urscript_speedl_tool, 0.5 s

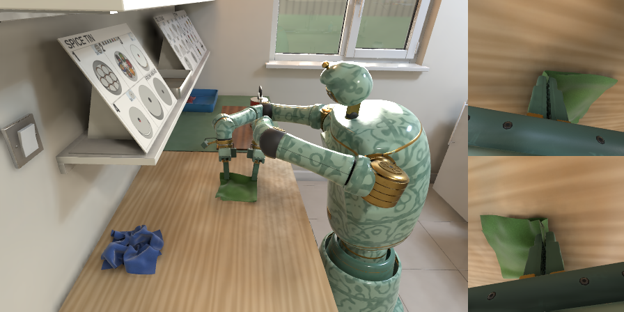R -17 647 1038, 8 95 -29, 2 29 96, 3. L 95 649 1035, -14 95 -28, -2 -29 -96, 2. Base. Camera 676, 1 47 88, 100 -2 0

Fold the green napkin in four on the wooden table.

speedl(in_tool([0.001, 0.002, 0.000, 0.00, 0.00, 0.00]), a=5) # right
rq_move(244) # right
speedl(in_tool([0.000, -0.003, -0.001, 0.00, 0.00, 0.00]), a=5) # left
rq_move(227) # left
set_base([0.000, 0.000, 0.000])
